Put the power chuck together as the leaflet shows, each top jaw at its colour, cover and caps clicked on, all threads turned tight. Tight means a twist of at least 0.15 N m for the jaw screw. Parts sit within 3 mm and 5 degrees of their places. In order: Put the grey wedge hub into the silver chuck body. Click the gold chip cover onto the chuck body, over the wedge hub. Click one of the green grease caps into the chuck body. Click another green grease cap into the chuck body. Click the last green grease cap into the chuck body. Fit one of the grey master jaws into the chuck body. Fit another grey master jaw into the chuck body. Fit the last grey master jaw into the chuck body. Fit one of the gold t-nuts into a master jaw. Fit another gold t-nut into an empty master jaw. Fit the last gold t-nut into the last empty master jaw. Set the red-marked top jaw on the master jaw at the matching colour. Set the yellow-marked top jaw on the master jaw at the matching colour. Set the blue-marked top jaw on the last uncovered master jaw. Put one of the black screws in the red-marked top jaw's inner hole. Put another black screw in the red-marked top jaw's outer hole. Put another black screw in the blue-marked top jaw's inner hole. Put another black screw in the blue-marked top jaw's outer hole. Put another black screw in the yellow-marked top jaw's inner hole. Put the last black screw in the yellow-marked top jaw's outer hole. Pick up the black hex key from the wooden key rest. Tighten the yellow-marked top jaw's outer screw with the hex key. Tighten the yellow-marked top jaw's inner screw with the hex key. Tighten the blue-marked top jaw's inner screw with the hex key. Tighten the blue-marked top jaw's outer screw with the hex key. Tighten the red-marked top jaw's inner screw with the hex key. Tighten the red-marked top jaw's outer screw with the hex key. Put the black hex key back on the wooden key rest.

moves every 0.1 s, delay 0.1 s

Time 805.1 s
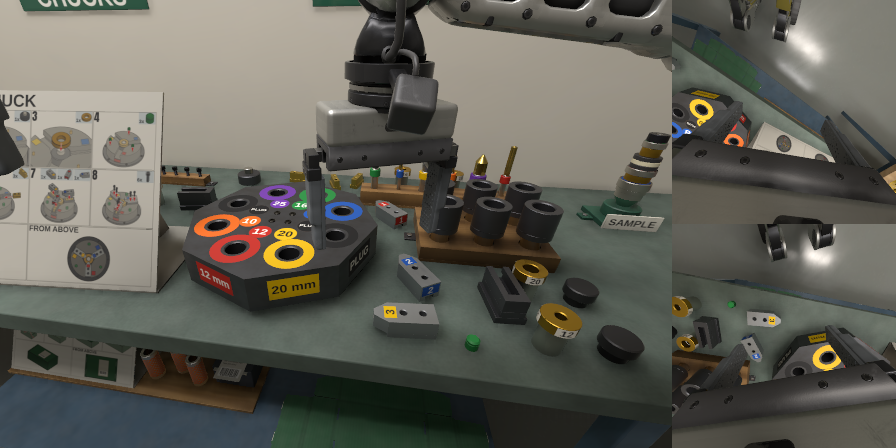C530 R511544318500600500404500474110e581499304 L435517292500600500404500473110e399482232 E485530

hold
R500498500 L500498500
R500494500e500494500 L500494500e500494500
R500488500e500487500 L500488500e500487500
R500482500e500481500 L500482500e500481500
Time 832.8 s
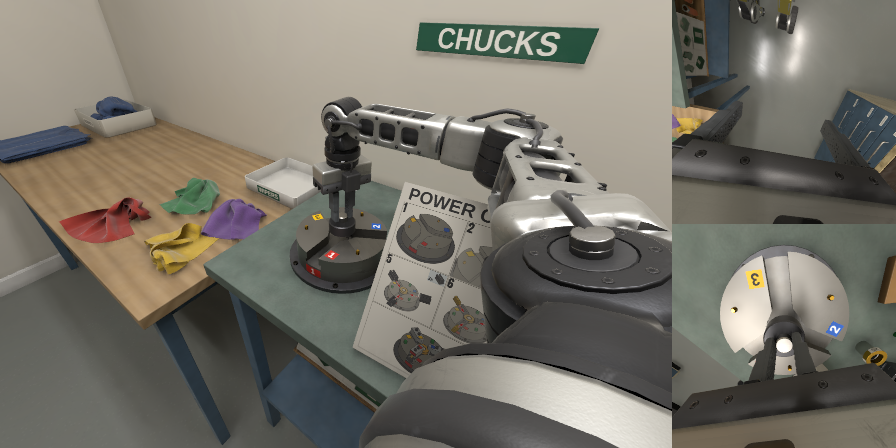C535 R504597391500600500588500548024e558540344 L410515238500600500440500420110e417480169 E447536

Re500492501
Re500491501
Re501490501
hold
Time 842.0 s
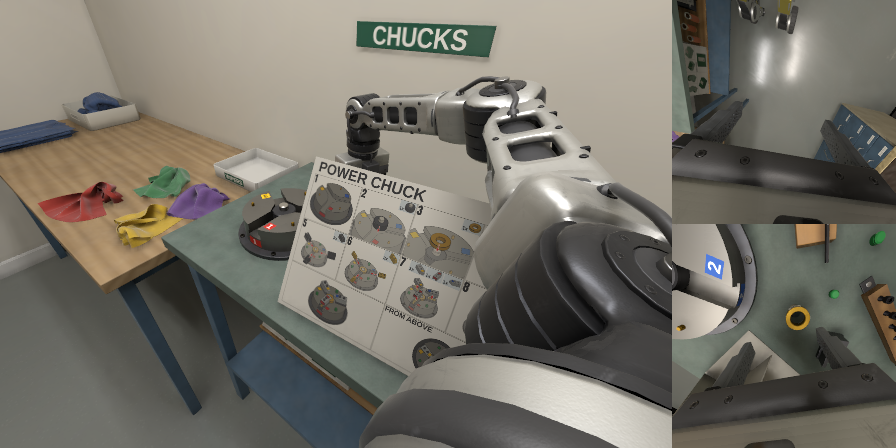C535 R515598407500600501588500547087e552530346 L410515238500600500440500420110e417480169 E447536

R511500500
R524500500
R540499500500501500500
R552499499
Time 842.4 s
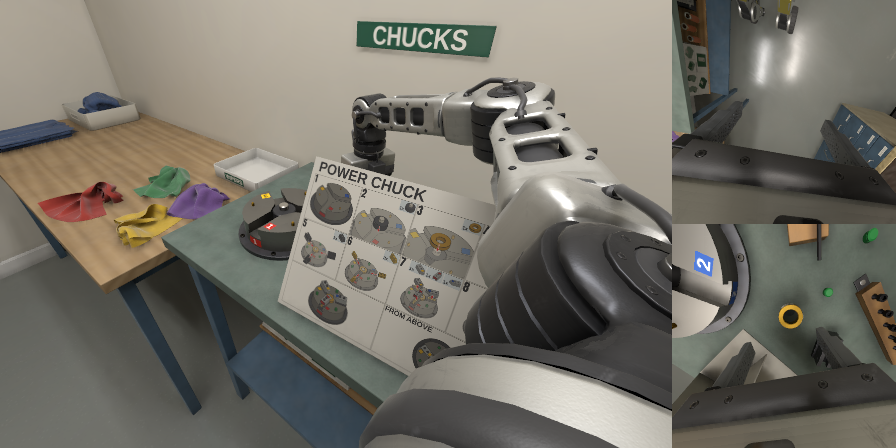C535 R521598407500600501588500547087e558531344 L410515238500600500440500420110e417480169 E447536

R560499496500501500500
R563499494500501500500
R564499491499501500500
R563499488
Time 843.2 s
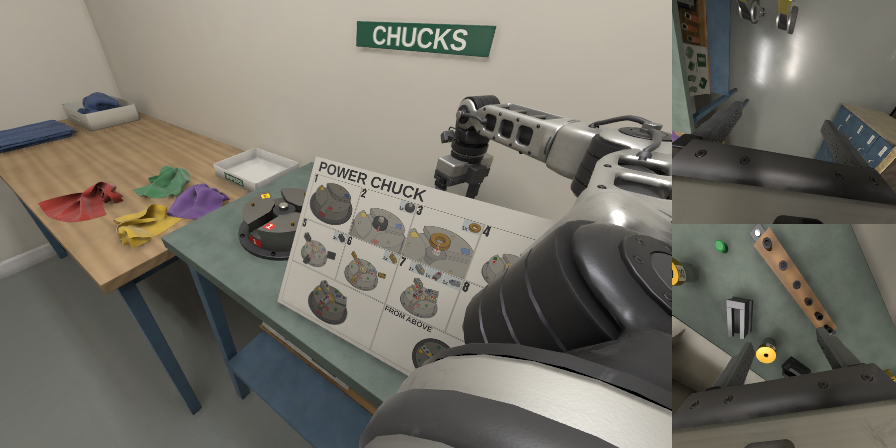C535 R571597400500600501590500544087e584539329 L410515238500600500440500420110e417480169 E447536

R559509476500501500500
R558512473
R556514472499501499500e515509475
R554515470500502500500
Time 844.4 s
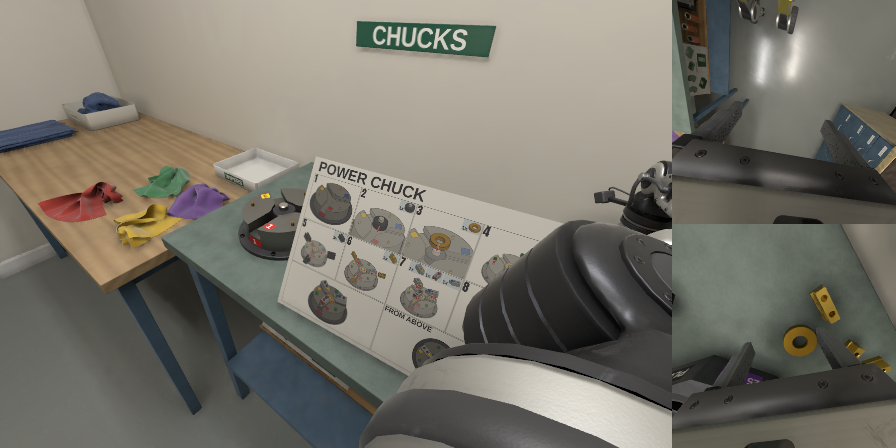C535 R638614360499600500592501540087e601549299 L410515238500600500440500420110e417480169 E447536

R507506492
R502502498
hold
hold
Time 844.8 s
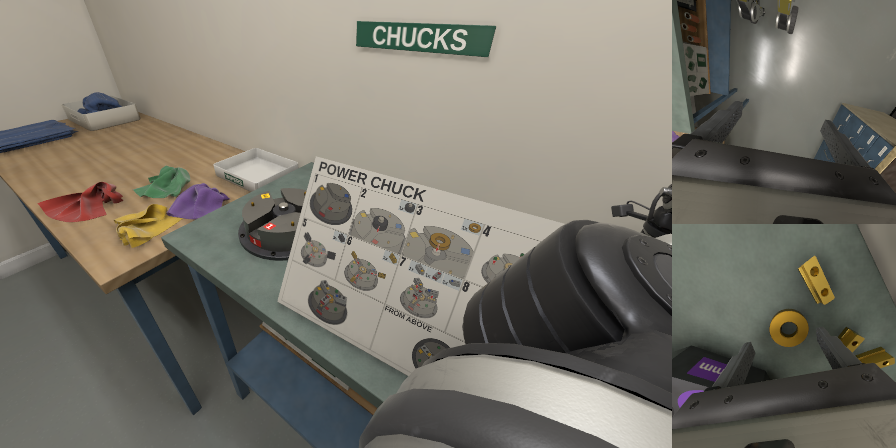C535 R643617356500600500592500539087e602551298 L410515238500600500440500420110e417480169 E447536

hold
hold
R500500500
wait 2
R502505505500501500488
R504510509
R503513508
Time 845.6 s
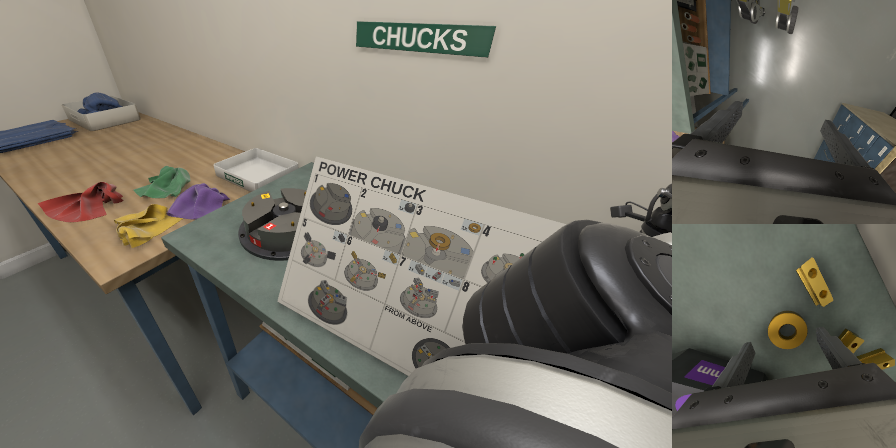C535 R643619357500600500592500539075e601551299 L410515238500600500440500420110e417480169 E447536

R502513503
R501508500
hold
hold
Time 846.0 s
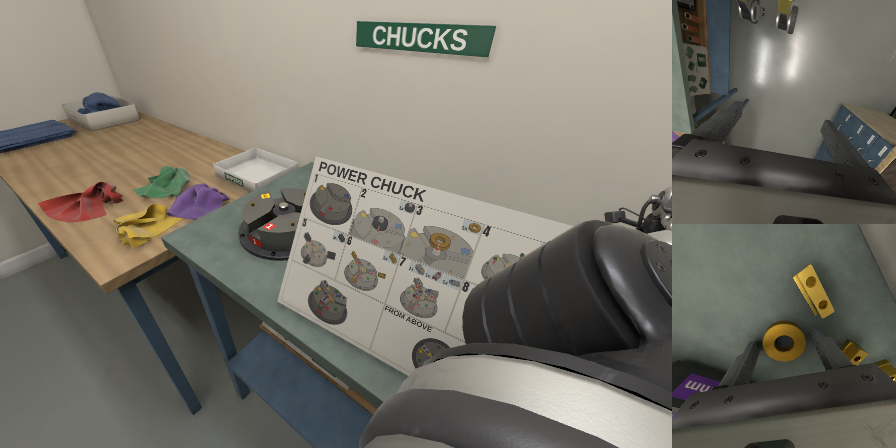C535 R644623358500600500592500539075e598553305 L410515238500600500440500420110e417480169 E447536

R500500500500500500460
R500500500500500500460
R500500500500500500460
R500500500500500500490
R500500500500500500490
R500500500500500500490
hold
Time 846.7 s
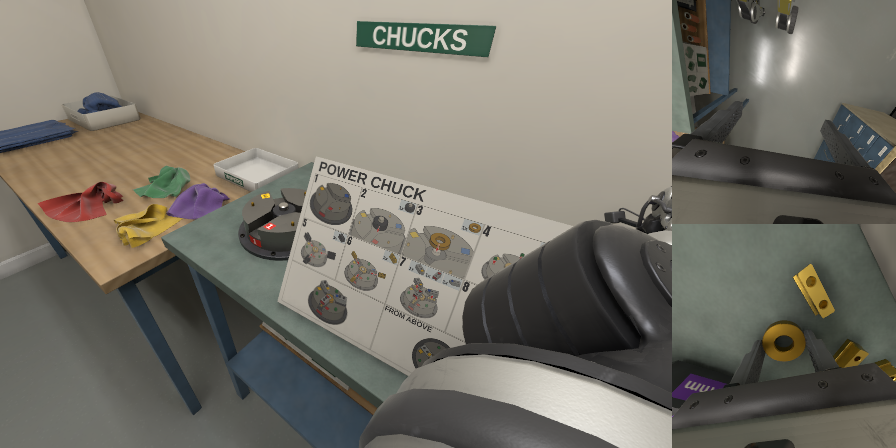C535 R644623358500600500592500539056e598553305 L410515238500600500440500420110e417480169 E447536

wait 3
R499489501
R494478504
R479473513500499500500
R464472523
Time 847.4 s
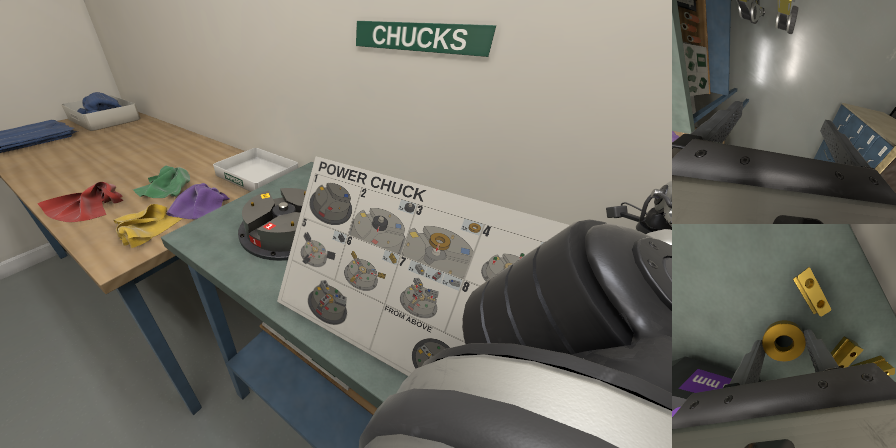C535 R643619359500600500592500539056e600551303 L410515238500600500440500420110e417480169 E447536

R453474530500498500500e501493501
R448476532e498494509
R447475532e495494512
R447472530500499500500e494491517
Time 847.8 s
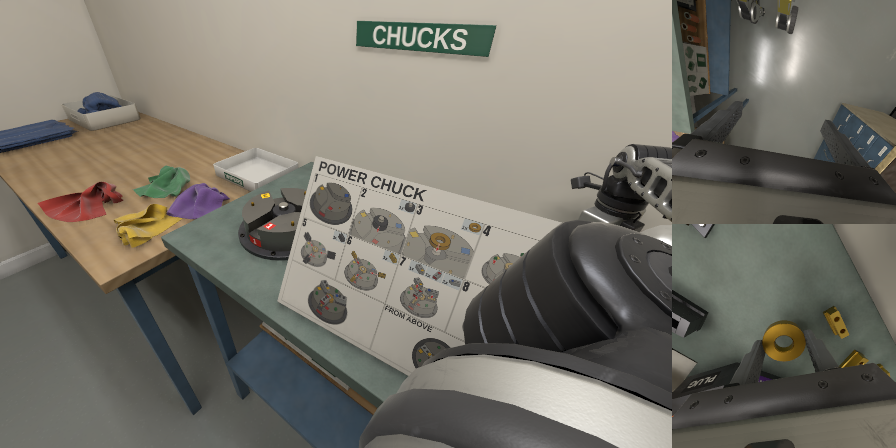C535 R624608370500600500591500541056e601547303 L410515238500600500440500420110e417480169 E447536

R447471529500498501500e491492520
R447472528500498501500e489491523
R450474527e487492525
R454476523500499500500
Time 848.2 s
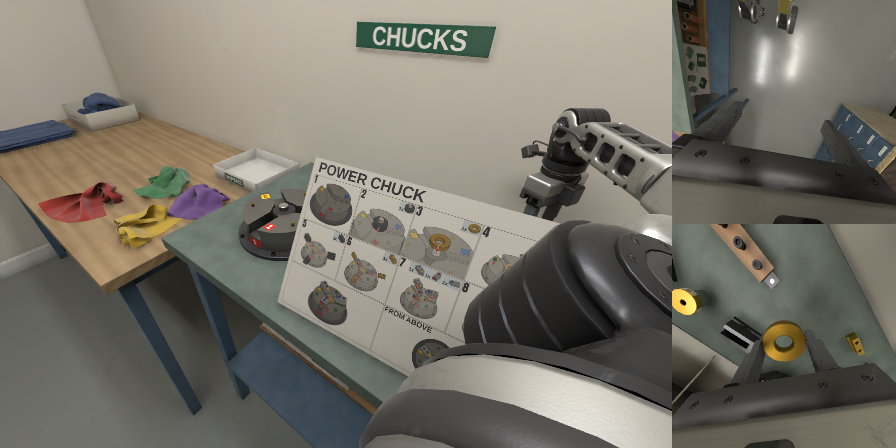C535 R602596383500600500590500543056e597544311 L410516238500600500440500420110e417480169 E447536

R465481517
R478488511500499500500
R490494505
hold
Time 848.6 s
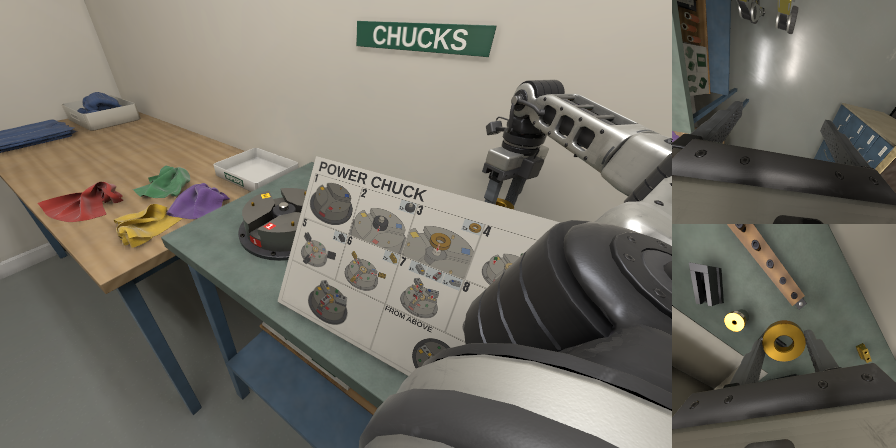C535 R586588390500600500590500544056e592540319 L410515238500600500440500420110e417480169 E447536

R500499500
hold
B501500500
B510500497
B525500493
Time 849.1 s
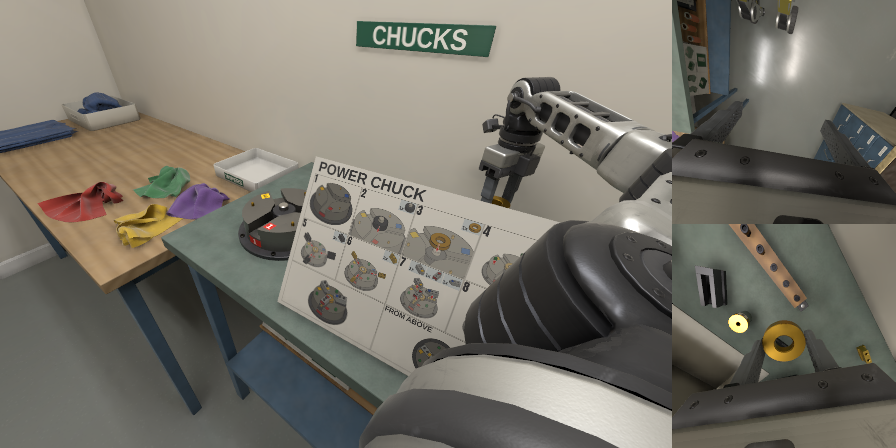C535 R585588391500600500590500544056e591540320 L410515238500600500440500420110e417480170 E447536

R498500501 B539500488
B546499486
B543499487
B532500491
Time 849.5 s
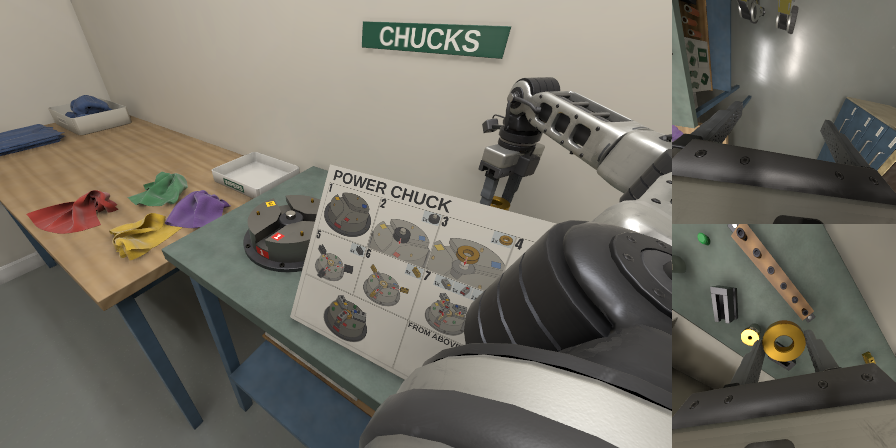C535 R585588391500600500590500544056e594540318 L410516238500600500440500420110e420480167 E447536

B516500496
B511500501
B520500506
B536500509
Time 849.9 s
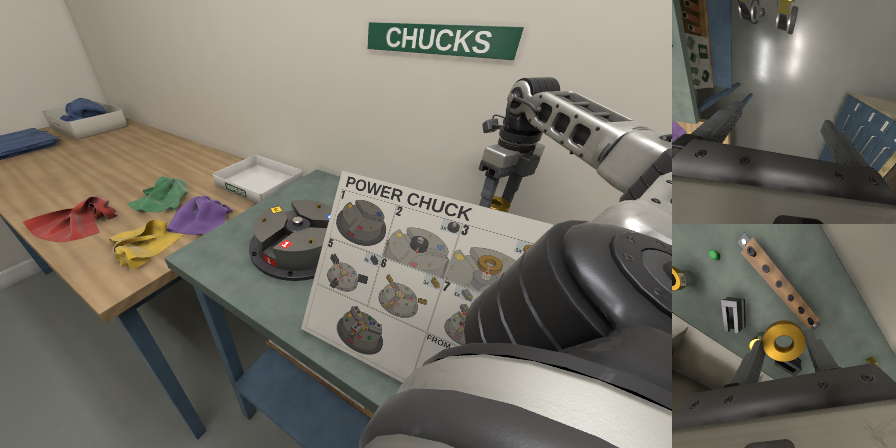C535 R585588391500600500590500544056e592540320 L410515238500600500440500420110e417480169 E447536

B545500511
B544501510
B533501507
B516500503
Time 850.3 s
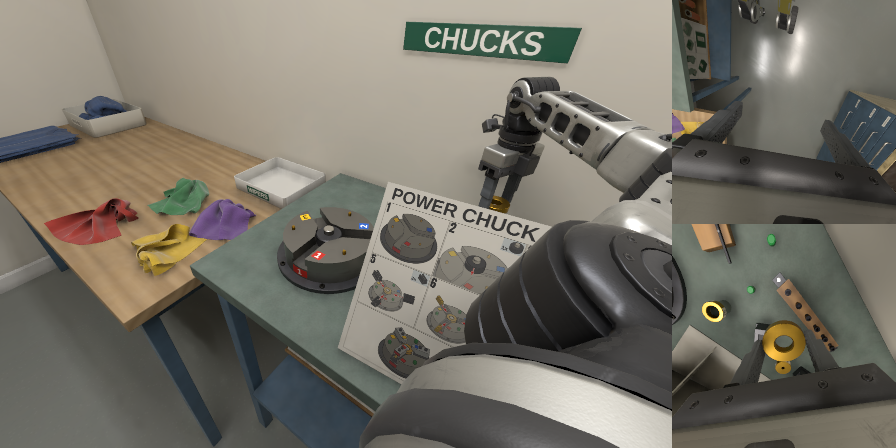C535 R586588391500600500590500544056e594540318 L410516238500600500440500420110e419480168 E447536

hold
hold
hold
hold
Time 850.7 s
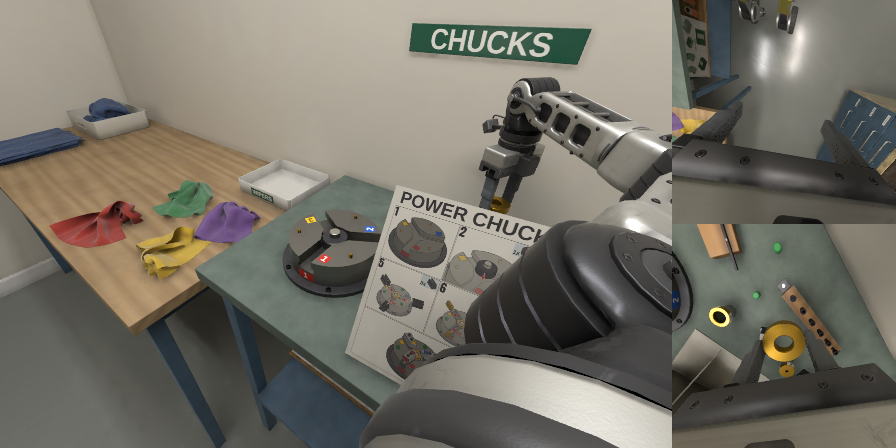C535 R585588391500600500590500544056e591540320 L410515238500600500440500420110e417480169 E447536

hold
hold
hold
hold
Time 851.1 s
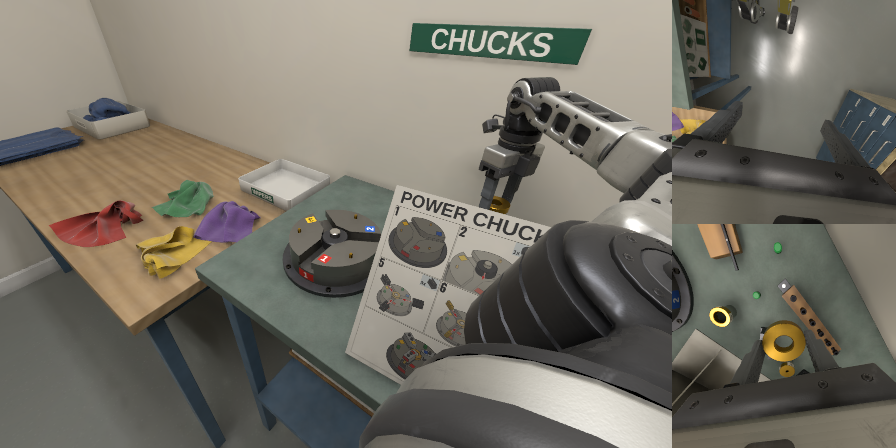C535 R585588391500600500590500544056e592540320 L410515238500600500440500420110e417480169 E447536

R489500501
R476502501
R460504503500499500500
R449505504
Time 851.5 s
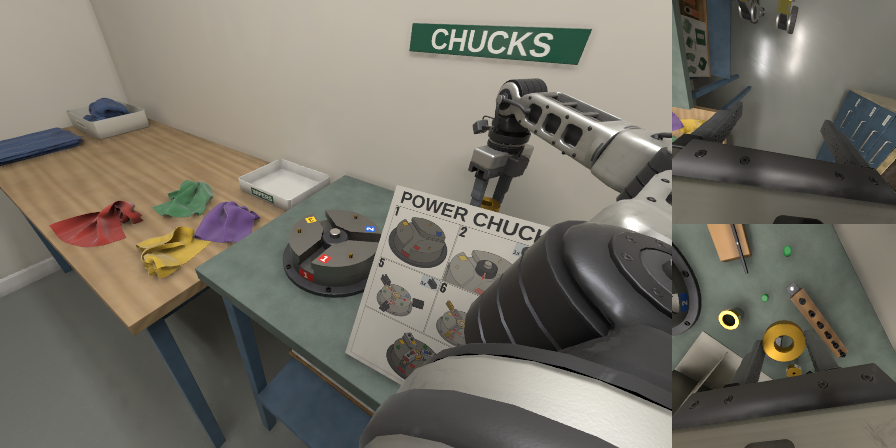C535 R579589391500600500590500544056e591540320 L410515238500600500440500420110e417480169 E447536

R441506503500498500500
R437506502
R436507501500499500500
R436507500500499500500
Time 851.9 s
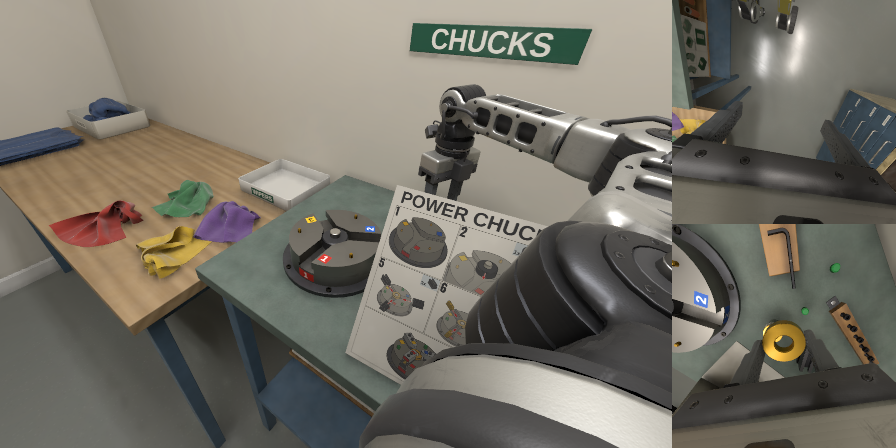C535 R553592392500600500589500546056e586537327 L410515238500600500440500420110e417480169 E447536

R436506499
R436505498500498501500
R436505497
R437504496
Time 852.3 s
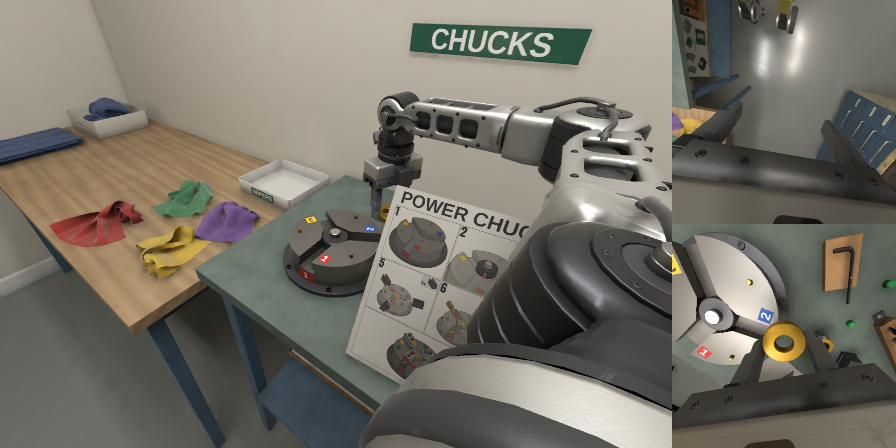C535 R526595392500600500588500548056e574534336 L410515238500600500440500420110e417480169 E447536

R440503495501499500500e463491518 Le500500500
R448505495501498500500
R467509498
R486515498
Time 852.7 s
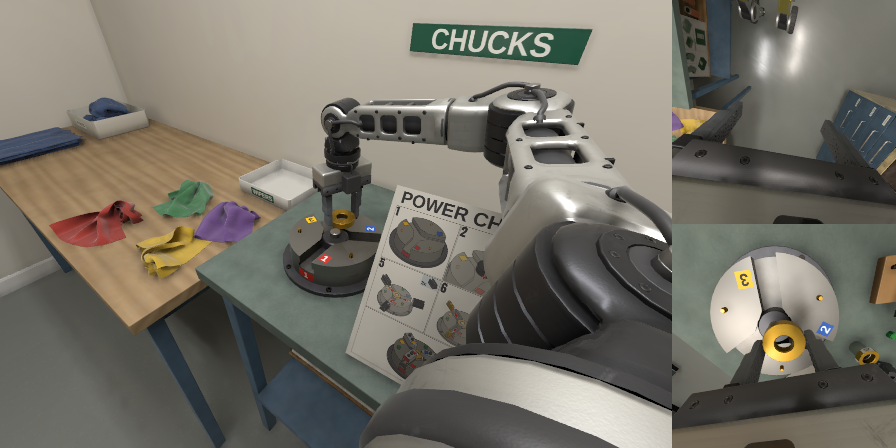C535 R502597389500600500587499550056e559531344 L410515238500600500440500420110e417480169 E447536

R497511500
hold
hold
hold
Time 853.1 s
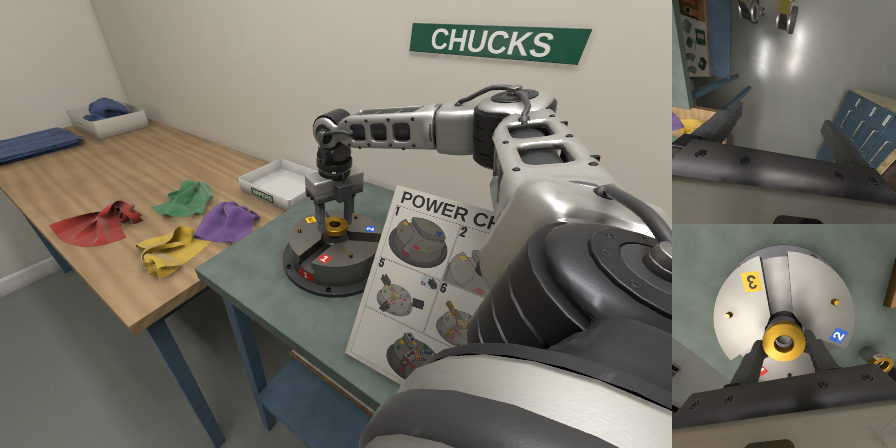C535 R500601389500600500587500549056e555532345 L410515238500600500440500420110e417480169 E447536

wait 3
R500500500
R500502500
R500504500
R500505500
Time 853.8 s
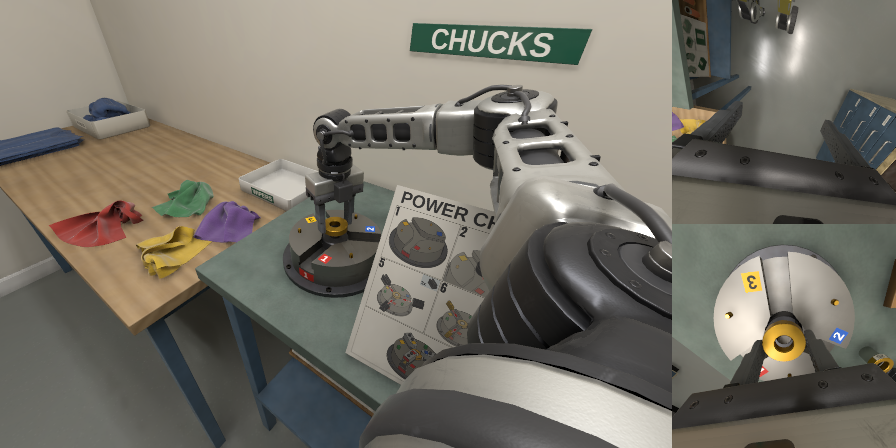C535 R500602389500600500587500549056e555532345 L410515238500600500440500420110e417480169 E447536

R500505500
R500505500
R500505500
R500505500
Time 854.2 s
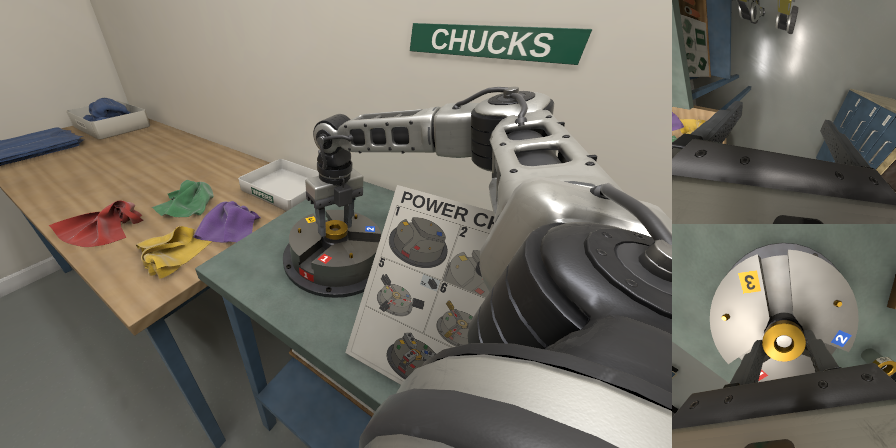C535 R500604389500600500587500549056e554533346 L410515238500600500440500420110e417480169 E447536

R500504500
R500504500
R500505500
R500506500
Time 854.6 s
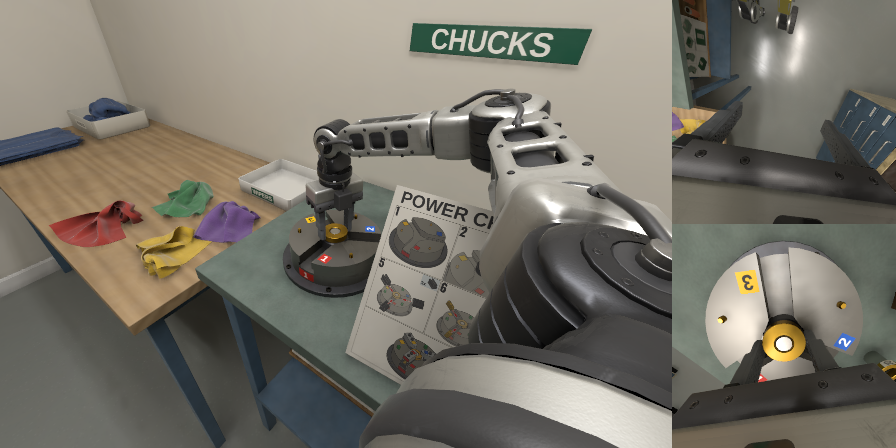C535 R500606389500600500587500549056e554533346 L410515238500600500440500420110e417480169 E447536

R500508500
R500510500
R500512501
R500514501
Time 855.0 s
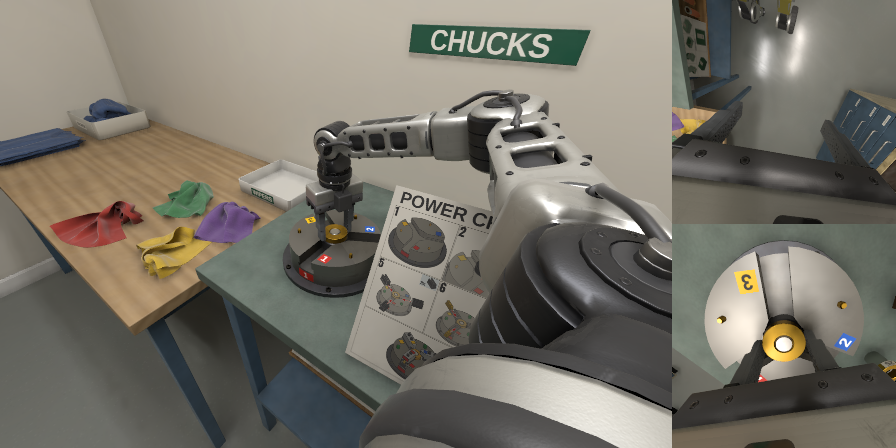C535 R500607390500600501587500549056e554533346 L410515238500600500440500420110e417480170 E447536

R500516501
R500501501
hold
hold
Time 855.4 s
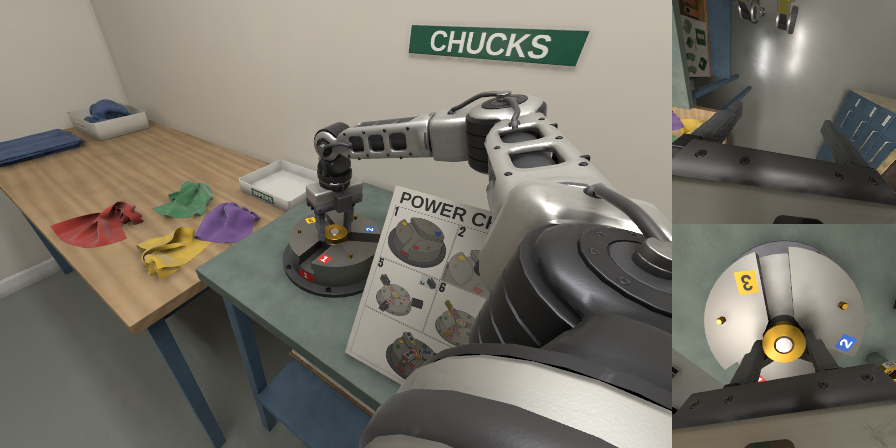C535 R500607390500600500587500549056e554534346 L410516238500600500440500420110e417480170 E447536

hold
hold
hold
R500499500
R500498500
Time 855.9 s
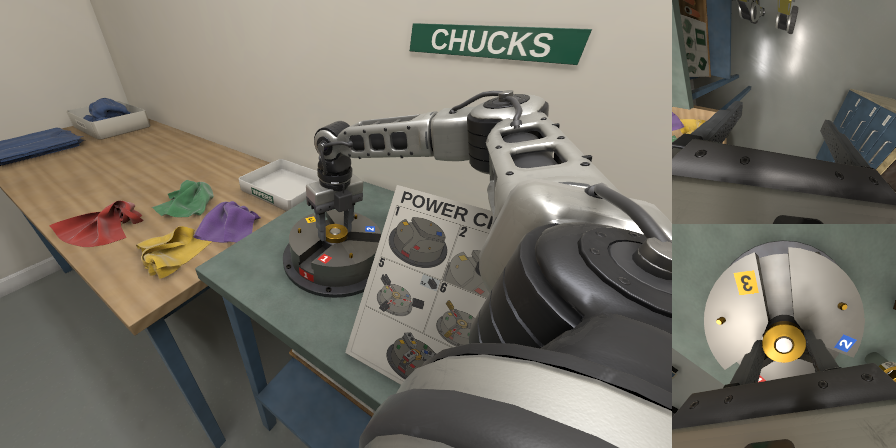C535 R500607390500600500587500549056e554533346 L410515238500600500440500420110e417480169 E447536

hold
R500497500
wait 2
R500499499500500500510
R500500499
hold
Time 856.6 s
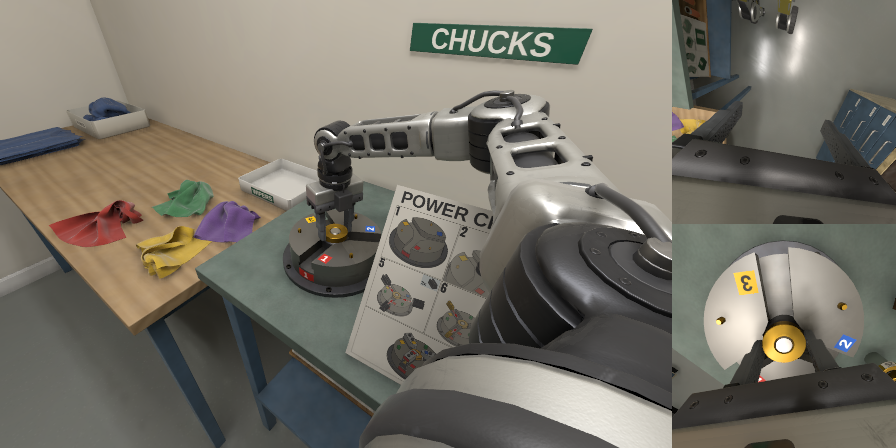C535 R500607390500600500587500549064e554533346 L410515238500600500440500420110e417480169 E447536

hold
hold
hold
R500500500
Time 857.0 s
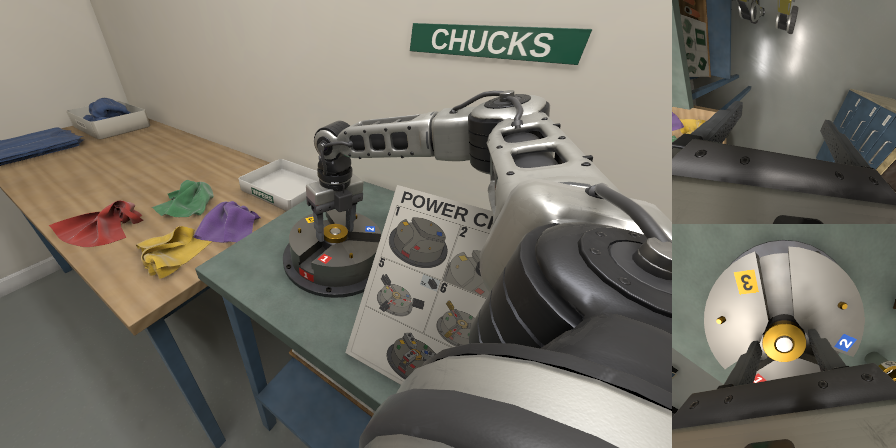C535 R500607389500600500587500549066e554533346 L410515238500600500440500420110e417480169 E447536

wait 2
R500490500
R503480501500500500497
R515482503500499500500
R531492506500498500494
